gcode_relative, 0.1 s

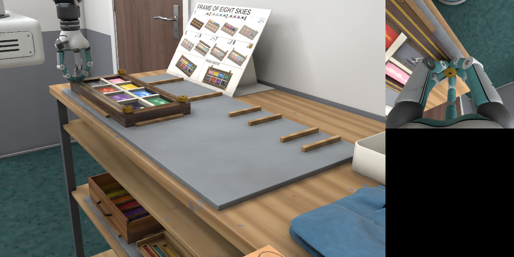R 381 437 60, 0 -1 -100, 5 100 -1, 20, tips 0 -17 146, 15 -9 145, 16 10 146, -5 17 145, -16 -6 145. Base. Camera -13 -855 369, 51 78 -36, 83 -55 0

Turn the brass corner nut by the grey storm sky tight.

G91 G1 X0.1 Y0.0 Z0.4 A0.2 B0.1 C-1.7 S5.0
M100 (thumb) 1.0 0.2 0.3
